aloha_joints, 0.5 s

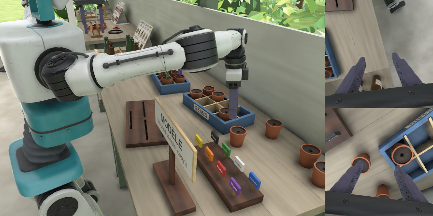R joints 107 40 -114 72 -79 81 -99, 582 -321 116, 7 -7 -99, 79 61 1, 77. L joints 142 69 -105 108 -61 115 -68, 340 351 323, 0 -1 -100, -93 37 0, 65. Torso joints 370. Base. Camera -71 -824 563, 49 73 -49, 82 -57 -2
[2.470, 1.201, -1.830, 1.886, -1.059, 2.012, -1.193, 0.51, 1.865, 0.692, -1.991, 1.249, -1.381, 1.406, -1.723, 0.60, 0.370, 0.000, 0.000, 0.000]

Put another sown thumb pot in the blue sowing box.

[2.471, 1.201, -1.830, 1.886, -1.059, 2.013, -1.193, 0.51, 1.858, 0.819, -2.012, 1.235, -1.314, 1.422, -1.876, 0.60, 0.370, 0.000, 0.000, 0.000]
